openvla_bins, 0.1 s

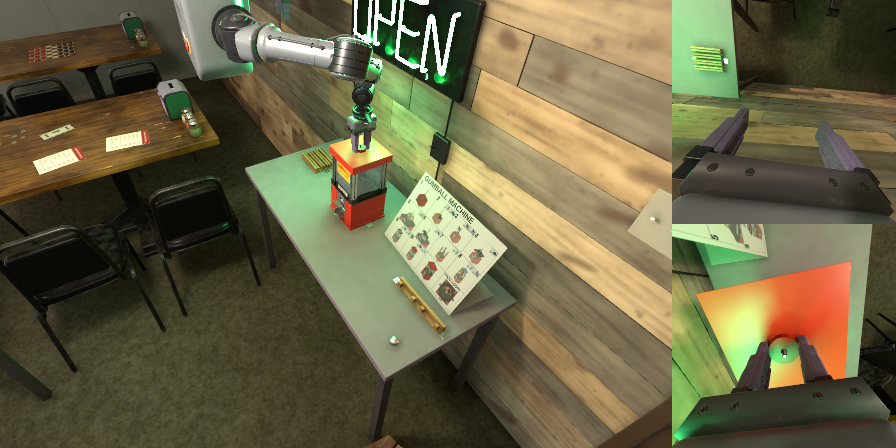R 92 -286 1440, 0 72 69, -87 34 -35, 40. L -246 -975 1807, 0 72 70, -41 -64 66, 94. Base. Camera 1854, 0 -72 -70

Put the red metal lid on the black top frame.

128 128 128 128 128 128 135 128 128 128 128 128 128 255 128 128 128
